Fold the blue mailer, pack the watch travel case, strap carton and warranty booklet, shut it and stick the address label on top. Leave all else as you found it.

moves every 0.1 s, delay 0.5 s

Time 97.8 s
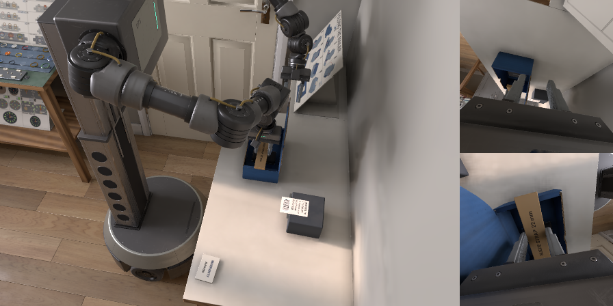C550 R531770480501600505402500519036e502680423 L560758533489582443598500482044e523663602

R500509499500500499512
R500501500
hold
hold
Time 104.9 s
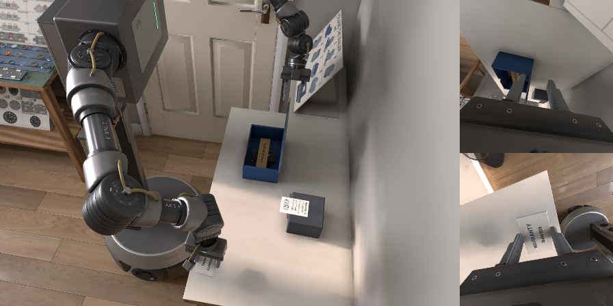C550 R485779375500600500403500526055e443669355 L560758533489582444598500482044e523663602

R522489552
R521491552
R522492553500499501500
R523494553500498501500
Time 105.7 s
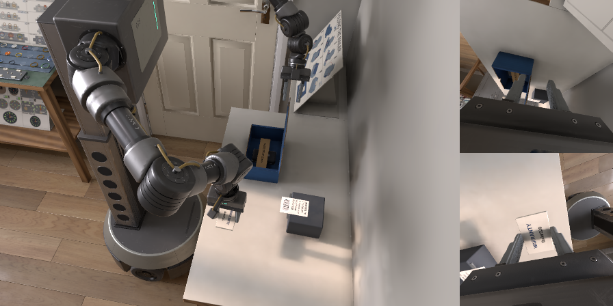C550 R500771412500600500403501524055e468671368 L560758533489582444598500482044e523663602

R522496553
R522498553500499500500
R523499552500499500500
R522501552500498500500
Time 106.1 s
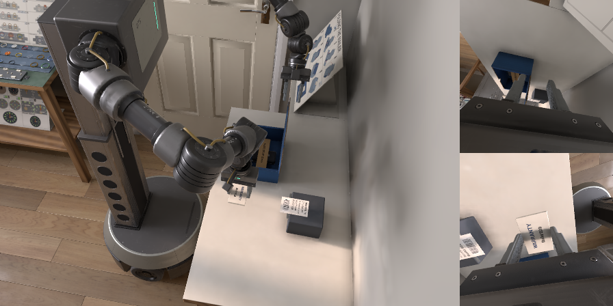C550 R510770434500600499403500522055e484673383 L560758533489582444598500482044e523663602

R522502553e518503555
R522503552501499499500e515501555
R521505550501499499500
R517513541
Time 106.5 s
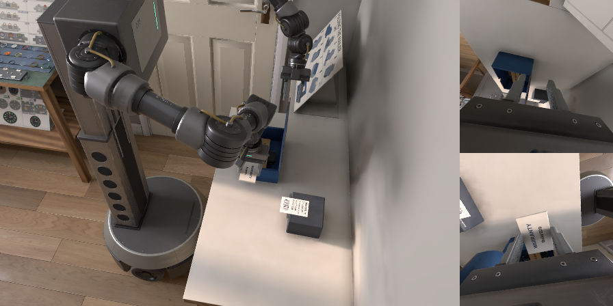C550 R518768453500600499402500521055e496674403 L560758533489582444598500482044e523663602

R513523531
R507530516
R503531505500499499500
R500521499
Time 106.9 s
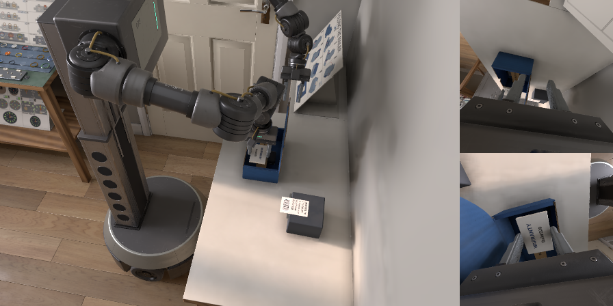C550 R528769477500600500402500518055e504675425 L560758533489582444598500482044e523663602

R499508499500500500511
hold
R500502499
hold
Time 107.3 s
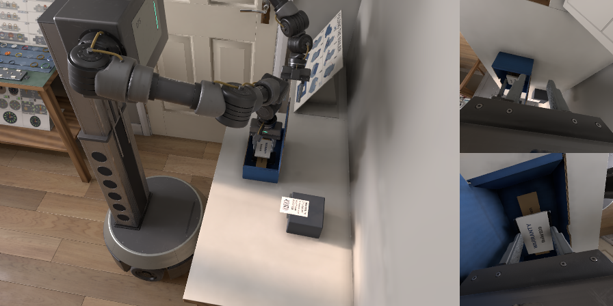C550 R532779488500600500402500518055e504681442 L560758533489582443598500482044e523663602

hold
hold
hold
hold
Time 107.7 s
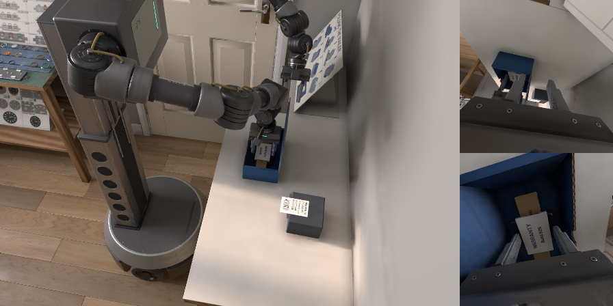C550 R532783488500600500402500518066e503684444 L560758533489582443598500482044e523663602

R499479498
R498460493502500499497
R496460478506500498500
R492475462510500499500e493484430
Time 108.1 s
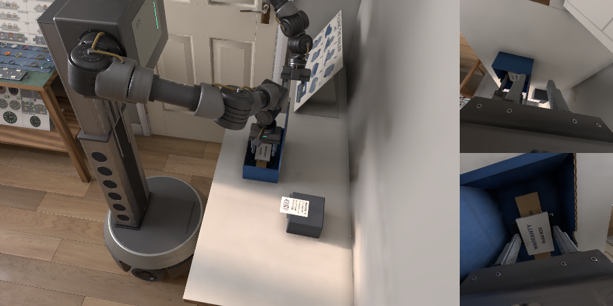C550 R532783488500600500402500518066e503684444 L560758533489582443598500482044e523663602

R489487452513500499496
R489493449514500498493
R488497449514500498500
R490496450514500498496
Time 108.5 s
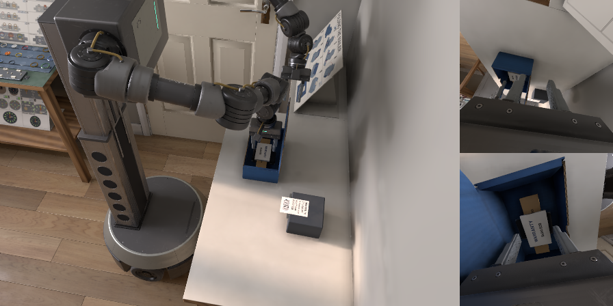C550 R532775487501600501402501518066e504680439 L560758533489582443598500482044e523663602

R492494451515500498500
R497493451515500497496
R512489457515500497500e469495462
R528485466515500497496e483494480
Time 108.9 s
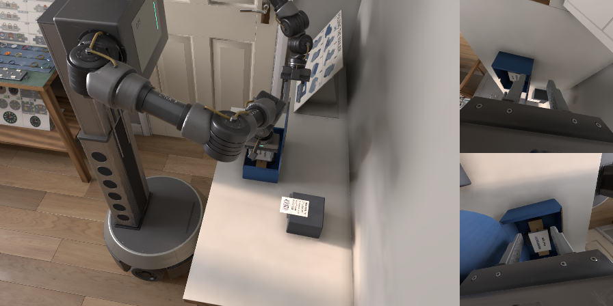C550 R528768467504598519402501518056e499676409 L560758533489582444598500482044e523663602

R541482474515500498500e498494496
R543483480513500498500e508496506
R530488489508500498500e507497507
Re503499503
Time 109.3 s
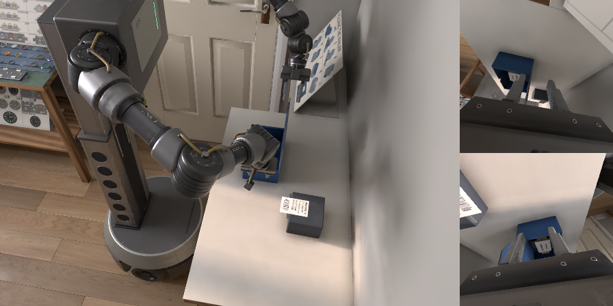C550 R526766447507592538402500518048e482677383 L560758533489582443598500482044e523663602

hold
hold
hold
hold
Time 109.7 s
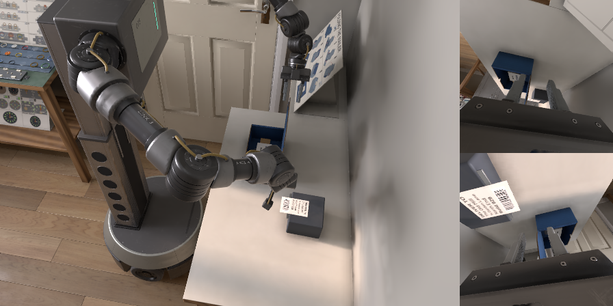C550 R540760438509584554402500517044e480675379 L560758533489582444598500482044e523663602

hold
R501501500
hold
hold
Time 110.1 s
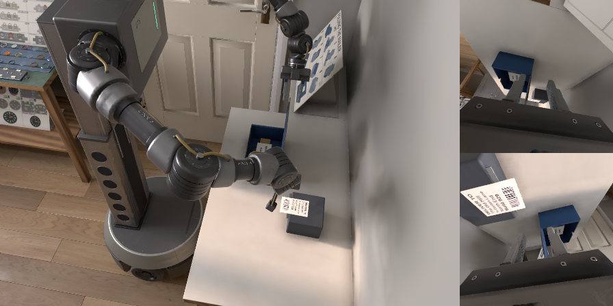C550 R542758437510582556402500517044e481674380 L560758533489582444598500482044e523663602

R500500500
hold
hold
R508500501 L492500487500500500496
